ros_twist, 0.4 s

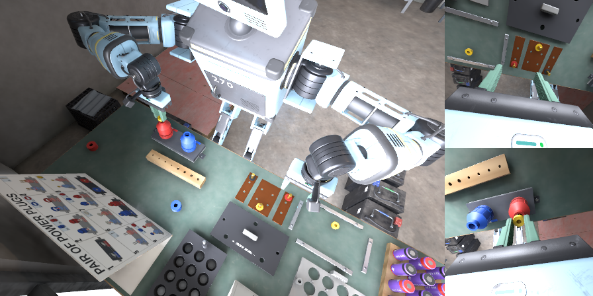R 345 -184 139, 0 0 -100, -1 -100 0, 23. L 377 360 174, -1 -1 -100, 1 -100 1, 68. Base. Camera 686 270 754, -47 -25 -85, -51 86 3

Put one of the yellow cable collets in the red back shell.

right_twist: {linear: {x: -0.003, y: -0.002, z: -0.015}, angular: {x: 0.00, y: 0.00, z: 0.00}}
right_gripper: {position: 0.000}
left_twist: {linear: {x: 0.000, y: 0.000, z: 0.000}, angular: {x: 0.00, y: 0.00, z: 0.00}}
left_gripper: {position: 0.068}
cmd_vel: {linear: {x: 0.000, y: 0.000}, angular: {z: 0.000}}
